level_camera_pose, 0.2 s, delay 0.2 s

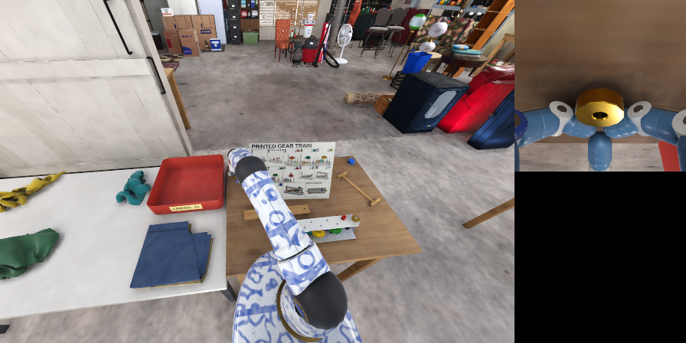R -121 771 719, -7 89 45, -92 -23 32, 6, tips 0 -12 133, 10 6 133, -9 5 133. Base. Camera 778, 0 73 68, 100 0 0
R470693430493589545408477532006t500500500i500500500m500500500 B500500500

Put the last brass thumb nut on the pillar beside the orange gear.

R471693419493589545408477532006m500500499
